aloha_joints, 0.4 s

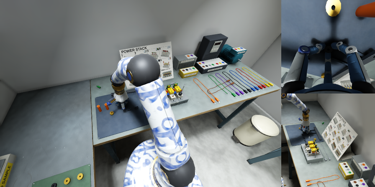R joints -19 36 2 102 -2 42 16, 503 164 15, 0 0 -100, 100 10 0, 18, tips 0 -17 146, 15 9 146, -15 8 146. Torso joints 523. Base. Camera 16 136 690, 64 -13 -76, -20 -98 0
[-0.326, 0.627, 0.037, 1.777, -0.032, 0.737, 0.283, 0.13, 0.000, -0.017, 0.146, 0.015, 0.009, 0.146, -0.015, 0.008, 0.146, 0.523, 0.000, 0.000, 0.000]

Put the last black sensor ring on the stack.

[-0.324, 0.589, 0.038, 1.772, -0.031, 0.779, 0.280, 0.03, 0.000, -0.011, 0.144, 0.007, 0.003, 0.142, -0.007, 0.004, 0.142, 0.523, 0.000, 0.000, 0.000]
